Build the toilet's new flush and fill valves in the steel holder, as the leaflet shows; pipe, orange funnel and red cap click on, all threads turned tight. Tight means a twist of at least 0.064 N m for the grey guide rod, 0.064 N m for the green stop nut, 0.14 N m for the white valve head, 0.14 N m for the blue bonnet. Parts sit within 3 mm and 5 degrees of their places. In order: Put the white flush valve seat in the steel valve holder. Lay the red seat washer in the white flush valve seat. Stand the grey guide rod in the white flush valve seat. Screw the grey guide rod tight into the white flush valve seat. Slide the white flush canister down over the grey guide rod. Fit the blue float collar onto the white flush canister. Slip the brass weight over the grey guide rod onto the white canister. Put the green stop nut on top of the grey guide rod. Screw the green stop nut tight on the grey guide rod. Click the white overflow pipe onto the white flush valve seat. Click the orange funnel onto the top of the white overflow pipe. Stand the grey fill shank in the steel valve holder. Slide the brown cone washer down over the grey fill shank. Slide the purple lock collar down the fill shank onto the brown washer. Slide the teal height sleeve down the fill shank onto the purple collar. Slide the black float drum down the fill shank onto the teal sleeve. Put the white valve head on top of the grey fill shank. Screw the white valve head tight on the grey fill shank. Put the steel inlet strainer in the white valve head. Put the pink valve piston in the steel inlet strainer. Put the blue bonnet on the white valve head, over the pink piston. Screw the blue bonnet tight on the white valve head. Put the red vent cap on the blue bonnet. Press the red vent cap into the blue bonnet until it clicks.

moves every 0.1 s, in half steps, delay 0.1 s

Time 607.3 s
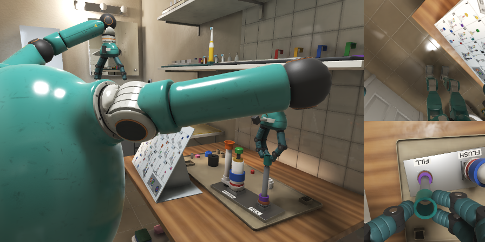C512 R570565430493600498456498590017t500481646i512516647m488515646e555503358 L416504519501600500593499464126t500575645i512426647m488426647e358480487

R500546500
R500560500
R500566500
R500568500
R500566500
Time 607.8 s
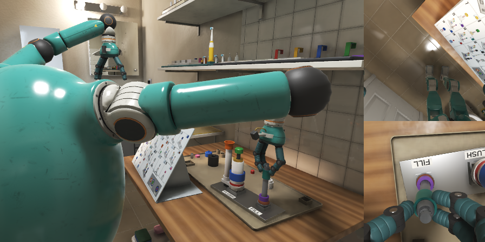C512 R569579430493600498456499590017t500481646i512516647m488515646e556509359 L416504519501600500593499464126t500575645i512426647m488426647e358480487

R502558501e503518508
R500540500
R499520502
R500508500
hold
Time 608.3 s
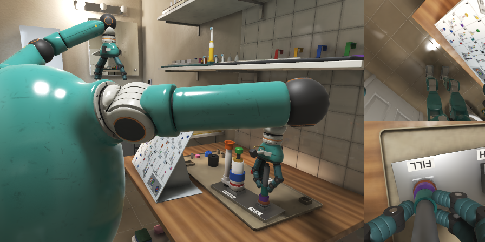C512 R569591430493600498456498590017t500481646i512516647m488515646e556513361 L416504519501600500593499464126t500575645i512426647m488426647e358480487

hold
hold
R500498500t500503499i500497499m500498500
R500496500t500501500i500499500m500499500
R500492500t500498500i500502500m500501500
R501490503t500497500i500503500m500503500
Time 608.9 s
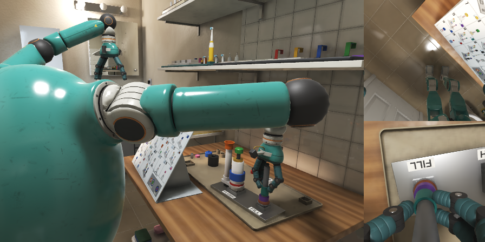C512 R570590430493600498456499590020t500480646i512518647m488516647e556512360 L416504519501600500593499464126t500575645i512426647m488426647e358480487

R510490511501500498500t500496500i500504500m500504500
R522492525502500494500t500493500i500508500m500509500
R534498537504500491500t500486500i500515500m500516500
R541504546507500488500t500483500i500519500m500520500
R550510561510500482500
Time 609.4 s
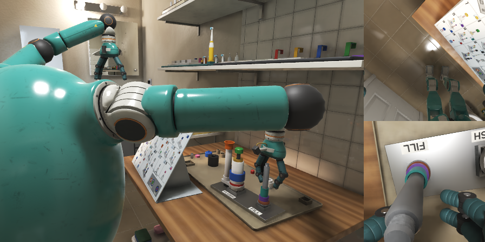C512 R577589438500600502456498590048t500466646i512532647m488531647e557516366 L416504519501600500593499464126t500575645i512426647m488426647e358480487

R557512575510500478500
R556516581510500478500
R552518586511500479500
R541518592511500479500
R529518595511498479500
